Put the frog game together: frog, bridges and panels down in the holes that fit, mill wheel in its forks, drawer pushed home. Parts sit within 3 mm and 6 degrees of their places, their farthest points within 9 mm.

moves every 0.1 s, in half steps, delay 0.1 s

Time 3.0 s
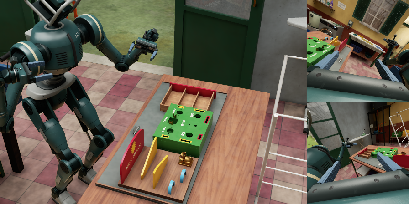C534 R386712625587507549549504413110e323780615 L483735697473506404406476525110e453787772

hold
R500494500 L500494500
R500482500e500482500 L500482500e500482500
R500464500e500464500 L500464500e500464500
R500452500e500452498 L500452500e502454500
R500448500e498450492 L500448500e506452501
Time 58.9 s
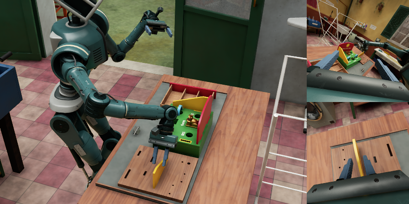C534 R507782545482584449405500532031e449711553 L511717723528506404407476472110e446769771

R502540500500500500484
R500532500
R500520502
R500510500
hold
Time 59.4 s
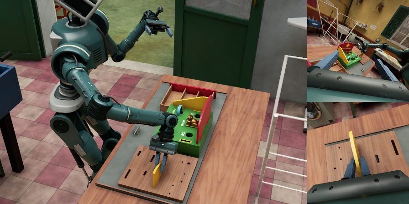C534 R507791545482584448405499532015e451714554 L511717723528506404407476472110e446769771

hold
R500500500500500500485
hold
hold
hold
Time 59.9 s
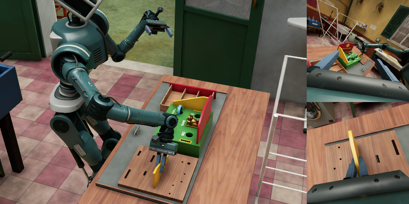C534 R507791545482584448405499532008e451714554 L511717723528506404407476472110e446769771

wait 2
R500494500
R500486500
R500472502500498500500
R501460504500496500500
R507452513500486500500
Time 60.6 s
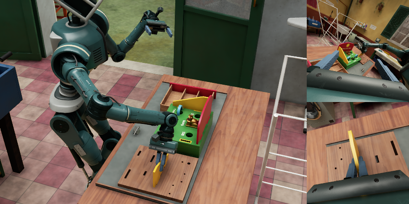C534 R507787545482584448405500531007e450712553 L511717723528506404407476472110e446769771

R515448524500476500500
R522448539500460500500e495472495
R528448552500446500500e493476495
R532454561500438500500e493482495
R535460565500436500500e495484497
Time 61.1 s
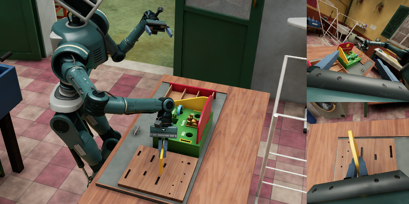C534 R513773555501584445400500498007e447707551 L511717723528506404407476472110e446769771

R535468567500436500500
R536474569500434500500
R534482569500434500500
R534488569500434500500
R532494569500436500500
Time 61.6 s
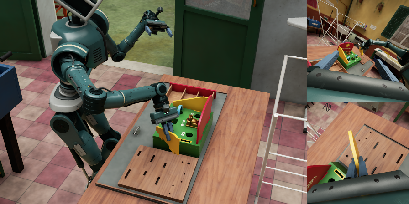C534 R522766573531584455419499442007e447705551 L511717723528506404407476472110e445769771

R532498571502436500500
R531502565502440500500e503494504
R529508558500446500500
R526516540500460500500
R523524522500476500500
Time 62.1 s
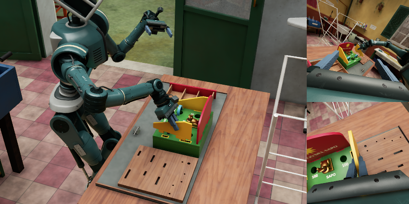C534 R530767590550584478460499408007e449704552 L511717723528506404407476472110e446769771

R518524507500490500500
R510520500
R504510499
hold
hold
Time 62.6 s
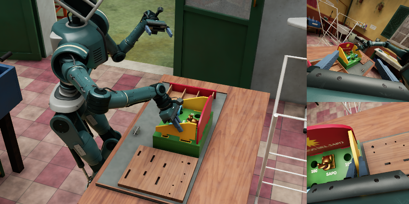C534 R533772591551584482467500406007e450706553 L511717723528506404407476472110e446769771

hold
R502502498502500500500
R504506497
R506508497502500498500
R504510499
R500510498
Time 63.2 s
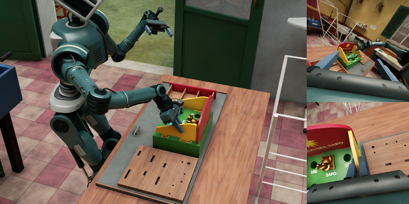C534 R534773591552584483467501406007e450707553 L511717723528506404407476472110e446769771

R500512498
R500512498
R500516498
R500520498500500500500
R500522498
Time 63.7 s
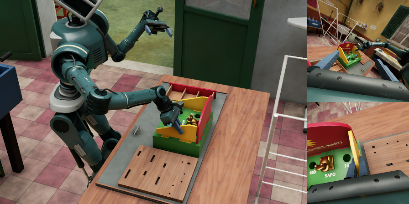C534 R534775591552584483467501406007e450707553 L511717723528506404407477472110e446769771

R498524498
hold
hold
hold
hold
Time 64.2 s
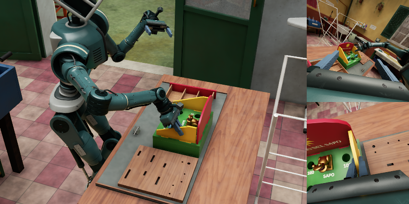C534 R534776591552584483467502406007e450708553 L511717723528506404407476472110e446769771

R500516498
R500518498498498502500
R498520498
R498524498
R498524498498498502500
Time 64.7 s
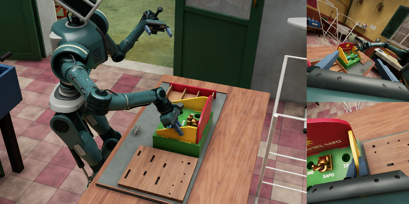C534 R534776591552584483467501406007e451708553 L511717723528506404407477472110e446769771

hold
hold
R500512498500500500517
R500502498
R504494499
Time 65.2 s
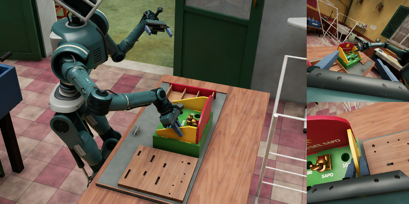C534 R534778590551584482466501406021e451708553 L511718723528506404407476472110e446769771

R500490502502498498500
R498486502
R498476502500498500500
R491458508500492500500e488480490
R481446516500482500523e475474488
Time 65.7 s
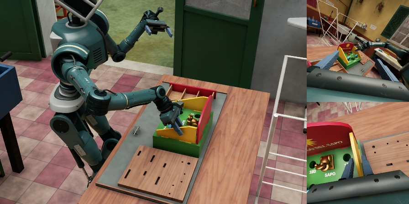C534 R533772591552584484470501405024e449706552 L511717723528506404407476472110e446769771

R461452528500466500500
R447468541500452500500
R436490549500442500500
R429508554500436500500
R425524555500434500500
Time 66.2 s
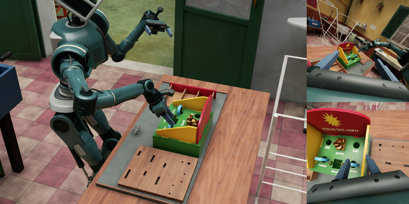C534 R519765602554584508513501401047e435705547 L511717723528506404407476472110e446769771

R425532555498434500500
R423542555498434500500
R421548556500434500500
R421554554500434502500
R421556554500434500500e498504498
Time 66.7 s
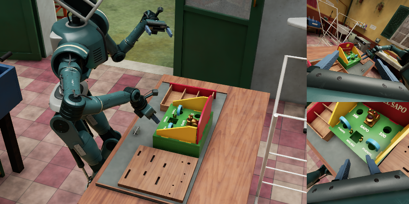C534 R498776617540584537567501426047e426708544 L511717723528506404407476472110e446769771

R422556552500436500500
R427556546500440500500
R442554536500452500500
R458550524500466500500
R476536513498480500500
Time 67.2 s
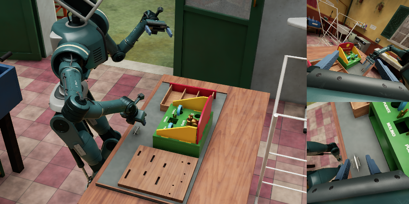C534 R481790628519583552593501464047e430710545 L511717723528506404407476472110e445769771

R489524506
R498512500500498500500
hold
hold
hold
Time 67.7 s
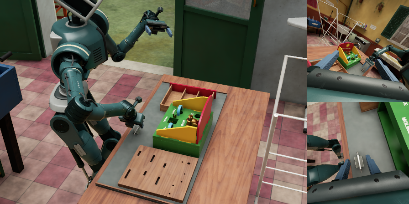C534 R480793628517584552595501468047e432711546 L511717723528506404407476472110e445769771

R502504502
R502512502
R502520500
R500526498500500500488
R500524500
R500516500
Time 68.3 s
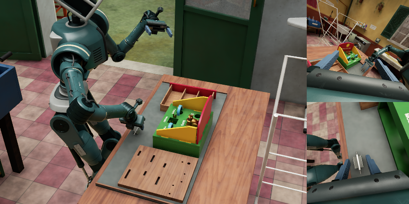C534 R480798628517584552595501468040e435713547 L511717723528506404407476472110e445769771

R500508500
hold
hold
R500500500498502500488
hold
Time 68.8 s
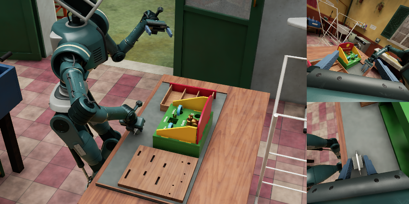C534 R480799628517584552595501468035e435713547 L511717723528506404407476472110e445769771

R500500500500500500500
hold
hold
hold
R500494500
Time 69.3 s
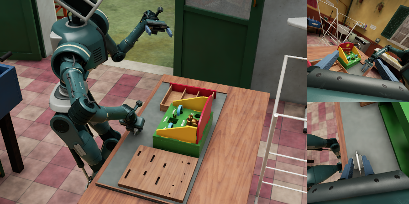C534 R480799628517584552595501467027e435713547 L511717723528506404407476472110e445769771

R502486500
R510470500
R520458500e502478498
R541444502e513474502
R562438502
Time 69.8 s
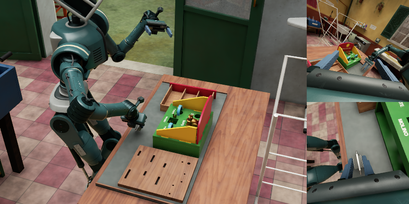C534 R485791628517584552595501467027e435710547 L511717723528506404407476472110e446769771

R578434501
R590434501
R596440502
R600450501
R598468502
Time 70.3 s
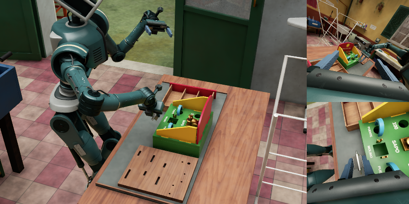C534 R505776629517584552595501468027e444706550 L511717723528506404407476472110e445769771

R592484501
R571506501e546502528
R547520499e533506522
R524524499500502498500e516506511
R508520498
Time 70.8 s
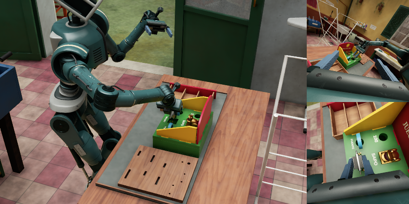C534 R525776629517584552594501467027e457706558 L511717723528506404407476472110e446769771

R502510500
hold
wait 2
R498502500
R498506498502498500500
R498508498
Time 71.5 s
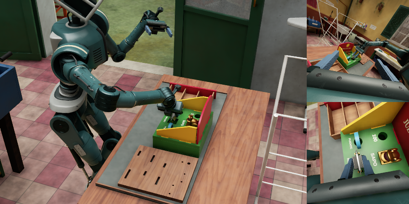C534 R525778629518584552594500467027e458707558 L511717723528506404407476472110e446769771

R500510498
R500512500
R500512500
R500512500
R500510500
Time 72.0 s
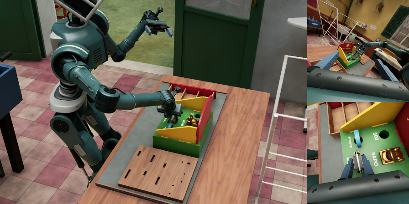C534 R525781628518583552595500468027e458709558 L511717723528506404407476472110e446769771

R498508500
hold
hold
R498502500500500502514 L505512493504504501500
L511528486510508500460
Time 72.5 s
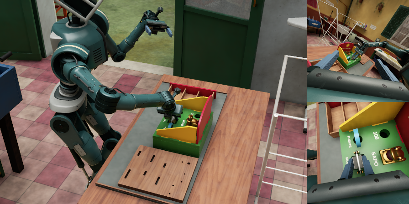C534 R524782628517583552595500468030e458709558 L511718723527507404407476472110e446769771

R500500500 L520552476520514500460
R502496500 L526572465528522499460
R502486500 L534588457535526499460
R502474498500502500500 L538598454538528497460e549476493
R508460490496510501500 L538600454540530494460e554474484
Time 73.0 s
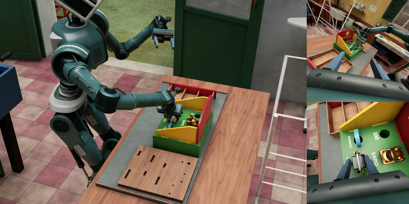C534 R524779628517584552594501467041e458708558 L519738713508532406402483486069e454765772

R516452479491520504460 L538602454542530494461e557474477
R526462466483532507500 L540602456541530492500
R533482459480540512500 L543600457539530491500
R531510461482538512500 L543600457538530487500
R523532469485528509500 L543600457538528485500
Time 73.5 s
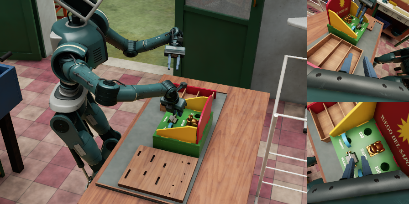C534 R531773620523591534582501442012e460700559 L529764700487564424401493511030e470758764

R511536484491516504500 L541598460536528485500
R505526493 L540592464532526486500
R500514500 L533582471526520485500
L524568479518514488500e517494460
L514548489511508494500
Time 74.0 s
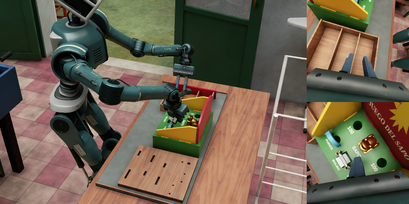C534 R533779618524593529577500437000e462701561 L538788692482583447405499531030e479752752

L505528495
L502512500502500498500
hold
hold
hold
L500508498
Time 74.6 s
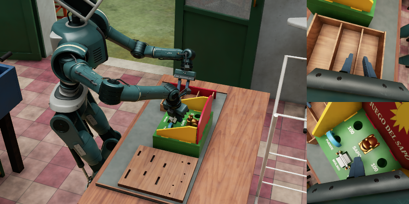C534 R532779618524593529577500437000e462701561 L538791691482584449406500533030e480752750

L499518496498500500500
L497530494
L497538496498500500483
L500534498
L500524500
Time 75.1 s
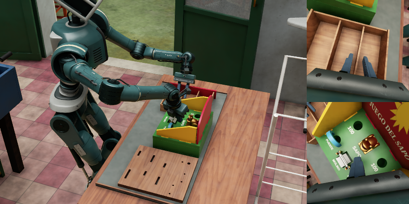C534 R532778618524593529577500437000e462701561 L538798690482584448406500533022e479754749

L500512500
hold
hold
L500500500502500500487
hold
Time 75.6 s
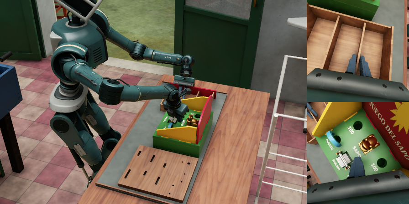C534 R532778618524593529577500437000e462701561 L538800690482584448406500533013e478755749

hold
hold
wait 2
L500494500
L498490502500498500500
L489484506500494500500
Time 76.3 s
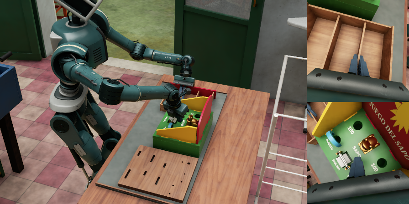C534 R533779618524593529577500437000e462701561 L538800690482584449405500532005e478754749

L476482513500488500500
L457482518498480498500
L441484520498474498500e433544554
L426490516500464500500e415550555
L416496508500458500500e406546551
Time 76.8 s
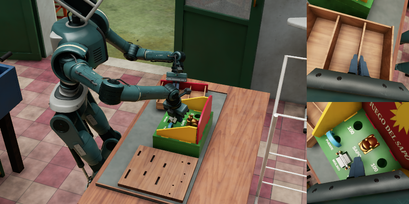C534 R533779618524593529578500437000e462701561 L525796695494584446401500511005e464764761

L414498496500454500500e404540541
L415498482498452500500
L421498468498452500500
L423498460500452500500
L429496450500452500500e428538465
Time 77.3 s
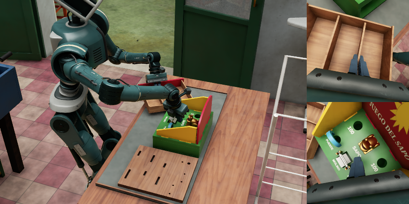C534 R533778618524593529577500437000e462701561 L504796690518584449406500466005e441773767

L434498443500452498500
L452498452500462498500
L469498463500474500500
L480498471500480500500e497506484
L479494467500482498500e550482527
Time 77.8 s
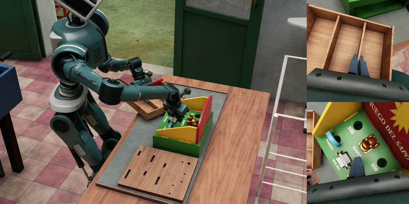C534 R533779618524593529577500437000e462701561 L492796679534584457422500437005e430780756

L479494465500482498500e614450566
L480500469500482500500e655422564
L483504473500482502500e664406536
L485502474500482502500e648406498
L485500474502480500500e620422469
